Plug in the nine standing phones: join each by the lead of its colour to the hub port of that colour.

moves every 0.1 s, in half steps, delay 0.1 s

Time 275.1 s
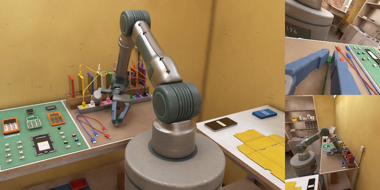C523 R474644522498541409401486495011e496537534

R491462535516488532500
R489464537517486534500
R489464538519486534500
R489464536520486534500
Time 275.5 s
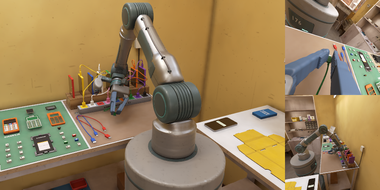C523 R472637529496551414408465483011e499530530

R490464538521484532500
R490466539520484531500
R489464537520482531500
R491464537519482532500
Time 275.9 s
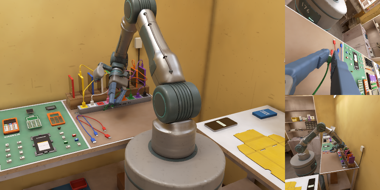C523 R469630537493562422420449467011e501523525

R490464538519480531500
R490464539520480528500
R489464538520480527500
R489464537521480527500
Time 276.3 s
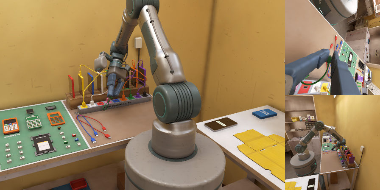C523 R467623545489570430438440449011e503519522

R490466537520480528500
R491464540521478527500
R492466543522478527500
R494468546521476525500
